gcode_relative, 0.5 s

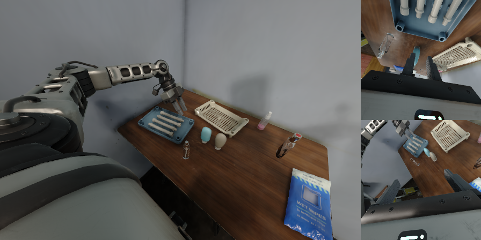R 390 -125 353, 10 77 -62, 86 -38 -34, 110. L 465 330 140, 8 -53 -84, 99 16 -1, 28. Base. Head 39 43. Camera 104 52 505, 57 46 -69, 63 -78 0

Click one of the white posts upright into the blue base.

T2 G91 G1 X29.8 Y80.4 Z-49.9 A0.2 B-0.2 C0.0 S27.8
